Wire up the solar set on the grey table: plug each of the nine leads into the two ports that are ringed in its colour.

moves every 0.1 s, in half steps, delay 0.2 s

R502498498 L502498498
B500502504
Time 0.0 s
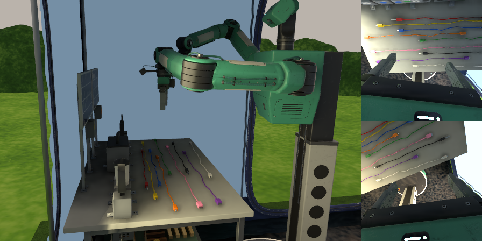C512 R506539651500600499504501600110e578458706 L485556560500600499504501600110e516516474

B500506516
B500511531
B500517544
B499521555
B499524564
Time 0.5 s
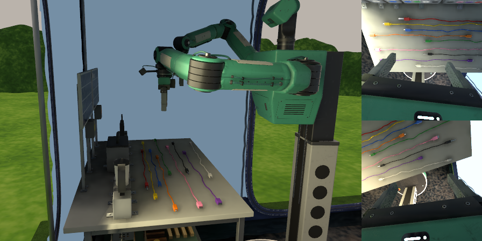C512 R501540640500600499497501600110e571458701 L486556548500600498497502600110e521516466

B499526569
B499527570
B499525568
B499523562
B499520554
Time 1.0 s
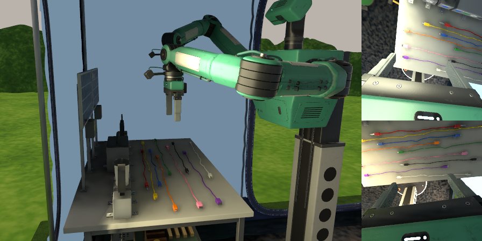C512 R490539591501600499472501596110e543458670 L498556499501600499472501596110e550516430

B499515541
B500510527
B500504512
hold
hold
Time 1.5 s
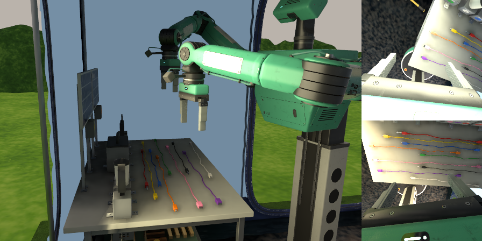C512 R489539560500600500457500590110e527458643 L512556470500600500457501590110e578516408

hold
hold
hold
hold
R504498499496504499500
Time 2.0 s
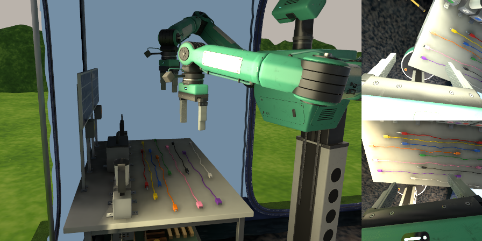C512 R489539561501600499457501590110e526458643 L511556471501600499457501590110e579516408

R505498497492510498500
R507496493486518497500e504506511
R511494488479526494500e508508520
R512490482471534490500e511514529
R510484478466542487500e512518535
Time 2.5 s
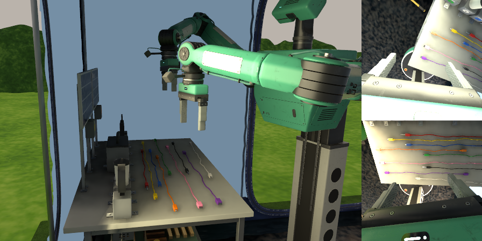C512 R489539559502600491467509594110e527459645 L511556471501600499457501590110e579516408

R507478473460548484500e514524541
R504472470455556479500e518530546
R502462468448562472500e519536549
R498450467444566463500e520542555
R490438469439572456500e520552555
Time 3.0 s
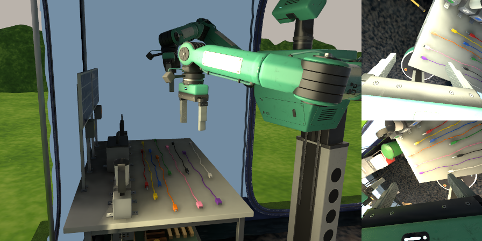C512 R490532551505586448523549584110e534467660 L511556471501600499457501590110e578516408

R480430476435574447500e522560555
R470422486431574438500e522568555
R460418498424574428500e520576553
R451420513420570419500
R443428530417566413500
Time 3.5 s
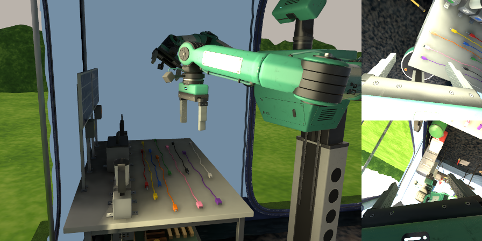C512 R484515546490545411585551516110e539480672 L511556471501600499457501590110e578516408

R439442543415560404500
R437460553410554399500
R436484557408548397500
R442514558407542392500
R451540552407538390500e490608498
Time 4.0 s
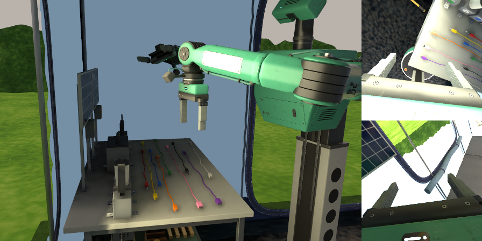C512 R466500557450495413576450459110e544504683 L511556471501600499457501590110e579516408

R464566540409534391500e486598487
R479586522413532392500e478598475
R493604507421530393500e475596471
R505610495430530397500e470584464
R514614492443532403500e470576457
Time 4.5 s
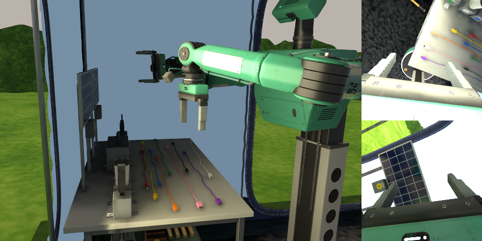C512 R455518567419504441479405523110e540534682 L511556471501600499457501590110e579516408

R520612494454534412500e471566458
R525606499465536420500e473552458
R527598507476540426500e475542463
R528590516486540434500
R528580522493538444500
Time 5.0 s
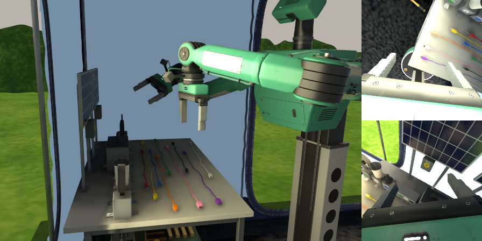C512 R459549566425549456438469572110e534553672 L511556471501600499457501590110e579516408

R528572526497538451500
R527560528502536456500
R527550528505534462500
R528540526506530469500
R526532521507526473500
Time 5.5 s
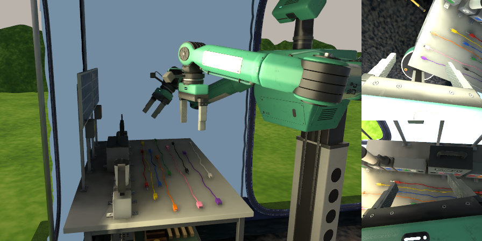C512 R466570572446581477461499592110e529560664 L511556471501600499457501590110e579516408

R523526519506520479500
R517518516505516485500
R516512511504512489500
R511506506503508493500
hold
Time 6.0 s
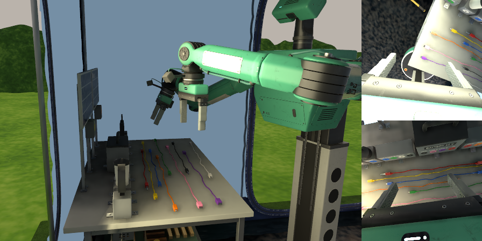C512 R472578578461592492481501598110e528563661 L511556471501600499457501590110e578516408

hold
R504498499500500500500
hold
R502494500 L504494499
R502482500e496484497 L502484498e498488502
R502466498e496468497 L502468498e498470502
R504454499e497460495 L504454501e498460502
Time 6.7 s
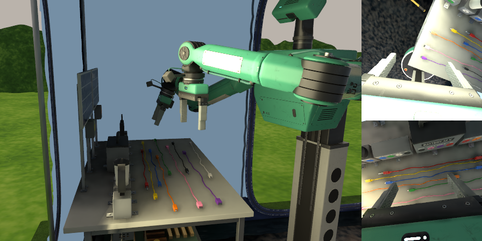C512 R473577579463593494484500599110e527562660 L511555471501600499457501590110e579515408

R504446499e495458493 L504446501e498456502
R504448499e495458495 L504450499e498456502
R502454498e495460495 L502456498e498458502
R502460500e497464495 L502462498e498462502
R502464500e499466496 L502464498e498466502
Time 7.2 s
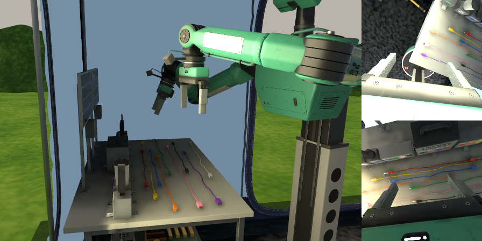C512 R473565578463593494483500599110e526552660 L511543471501600499457501590110e578505408

R504462501e499464496 L504462499e498466502
R504458499e497464495 L504460501e498462502
R504464499e499466496 L504466499e498466502
R502478498e502472498 L504478499e498476500
hold
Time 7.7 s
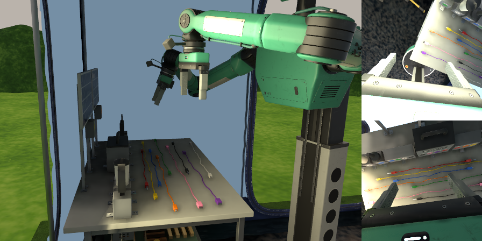C512 R473555578463593494484500599110e526542660 L511532471501600499457501590110e578494408

L502500498
hold
hold
hold
B500499497
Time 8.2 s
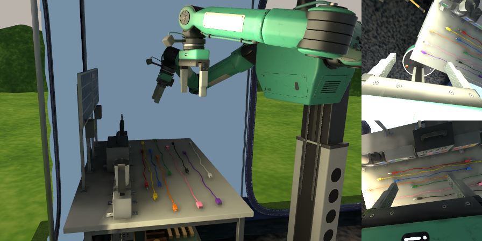C512 R473553578463593494484500599110e527538660 L511531471501600499457501590110e578491408

B499495486
B499490471
B498485457
B497480446
B496477437
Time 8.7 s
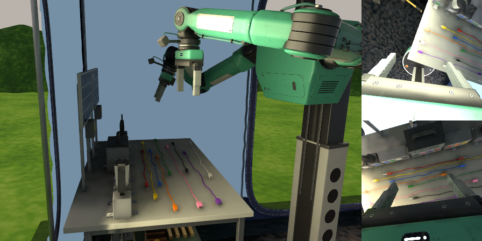C512 R474553590462593497490500599110e532538667 L506531480500600500463501593110e572491413

B496476432
B496476430
B496477432
B496478438
B497481447
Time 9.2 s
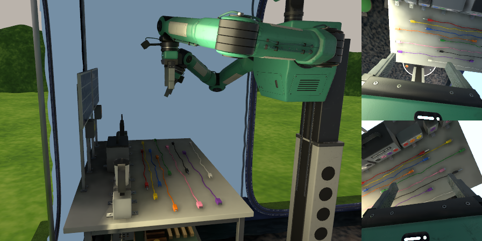C512 R489553647463593506517500598110e568538706 L490531533501600499490501599110e532491451

B498485458
B498490471
B499496487
hold
hold
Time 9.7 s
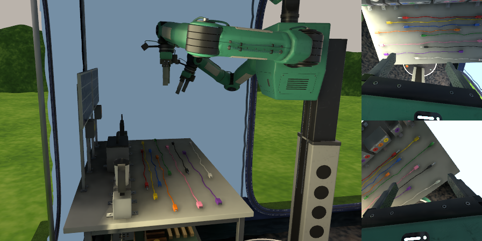C512 R502553673464593511531500595110e587538720 L487531560500600498503502600110e519491472

hold
R503500505
hold
hold
hold
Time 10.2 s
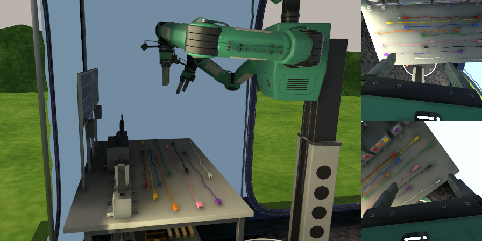C512 R502553673464593511531500595110e588538720 L487531559500600499503501600110e518491472

hold
R482524486500506500460 L498530489500492502460
R462552476500516500460 L493560484497482504460
R450566472500526500460 L489568482495474505460
R447568469500534502460 L489562482495468507460
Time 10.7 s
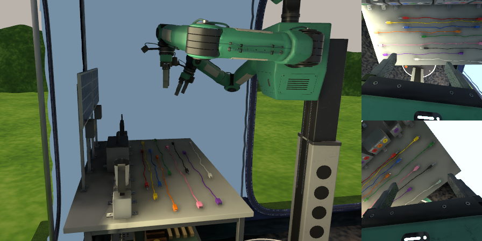C512 R500557671465593512534500594100e587540719 L487536558499600498499502600095e519492472

R447570469502538502460 L493556482497466507462
R449572470502538502478 L495558483495464507500
R449570468500538502500 L493558482495464507500
R449570470500540502500 L493558482495464507500
R449572470500538502500 L493556482495464507500
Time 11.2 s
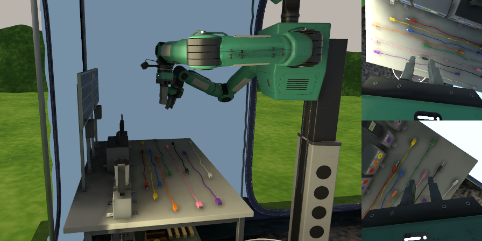C512 R485578663471593524563500578027e574554703 L484553554495600492467506594028e519500470

R447572469500538502500 L493558482495466507500
R447572469500538502500e449520425 L493558484495466507500
R447570469500538502500 L495558485495466507500
R447568469500538502500 L495556485494464509500
R445566467500538502500 L495556483495464507500
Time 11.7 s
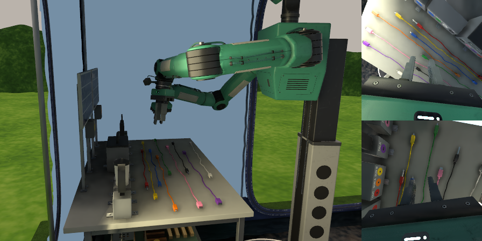C512 R470599654482593533587500550027e561564683 L481570549492598484437507577028e520507471

R442560464500538502500 L493556482495466507500
R440554464500534502500 L493558482495466507500
R449538470500522502500 L495558483495464507500
R461522478500510502500 L495556483494464509500
R480508490500504502500 L495556485494466509500
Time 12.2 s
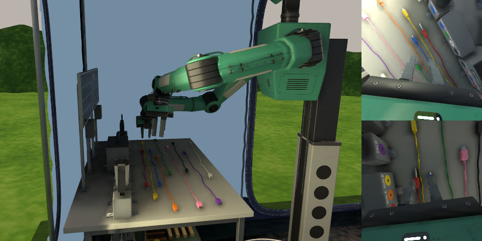C512 R454617644494593537598499518027e547563659 L478586545492597476414506551028e520516473

L495556485495466507500
R502498500 L495556483495464507500
L491554482495464507500
L488554477495466507500
L487554473494466509500
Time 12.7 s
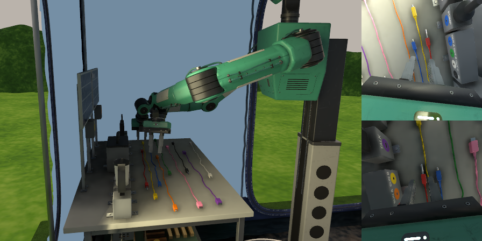C512 R451619642494593537599500516027e542560652 L476602540495595468402501519028e521525477

L484550468494466509500
L483546464495468507500
L479534461497478506500
L480522466499490504500
L490508480500496502500
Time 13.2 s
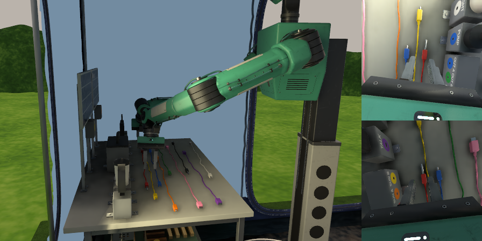C512 R450619642494593537599500516027e542560652 L471617532500593462401495487028e523533481

L497500493
hold
hold
hold
hold
R502496500 L504496501
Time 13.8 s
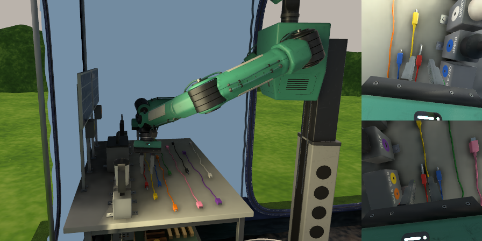C512 R450619642494593537599500516027e542560652 L469619528500593462401494484028e524534481

R504496501
R504496501 L504496501
hold
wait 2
R500520500 L502516500
R498542500 L501534504
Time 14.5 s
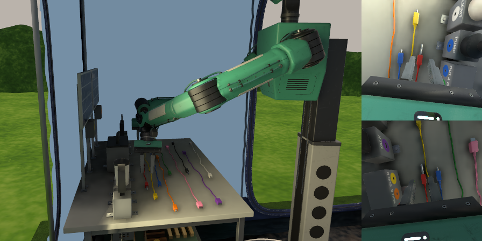C512 R451619642494593537599500516027e542561652 L469619528500593462401494484028e524534481

R496552497 L501542504500498500500
R496552499 L501542504
R500542500 L502534500
R502530500 L504524501
R502516500 L504514501
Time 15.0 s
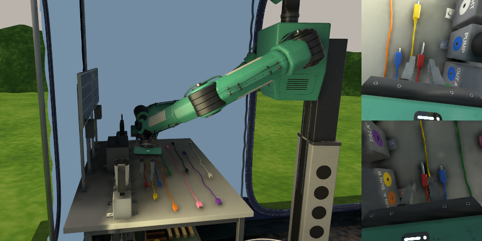C512 R450630642494593537599500516027e541560647 L468627529501593462402494483028e524538485

R504508499 L502506500
hold
R502500500
R502498500500500500472 L502500500500500500472
hold
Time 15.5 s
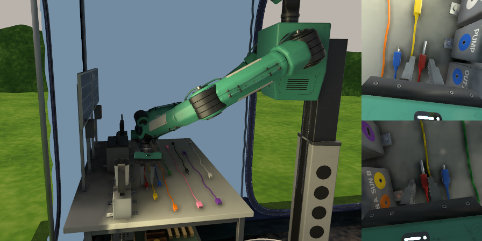C512 R450635642494593537599500516027e540560645 L469631529501593462402494483028e525540487

L500500498
hold
R502496500
L502500498
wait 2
R502474498498498502500 L502472500500502500500
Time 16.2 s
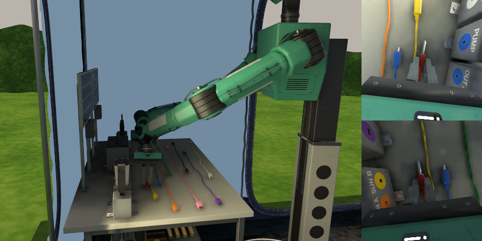C512 R450635642494593537599500516013e540560645 L469631529501593462402494483013e525540487

R502452498498492502500e504500529 L501444506502504502500
R502456498495482503500 L498434522503514505500
R502470498491472506500 L497442538505526507500
R501478496491468506500 L495456548506534509500
R499482496491466506500 L494472554506534509500
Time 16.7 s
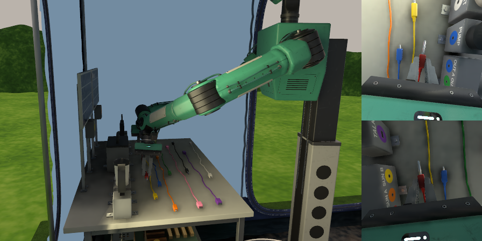C512 R449627641489594534597503525013e542561651 L468621533496593464401492491013e524535483

R499482494490466508500 L495484558506534509500
R501482494490466508500 L494490560506534509500
R503482494489466506500 L494494560506534509500
R501480494489466506500 L494496560508534510500
R502480492491468506500 L494498560508534510500
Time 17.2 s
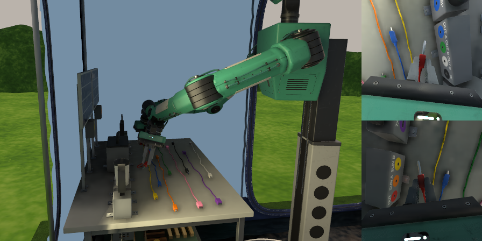C512 R449622640473595518583513554013e550565662 L466615548477594474404483523013e521531485

R504482491491468506500 L495498558508534510500
R506482491490466508500 L497498558506534509500
R507482493490466508500 L496498560506534509500
R510484492489468506500e511492529 L496496560508534510500
R510484490489468506500 L497496558508534510500
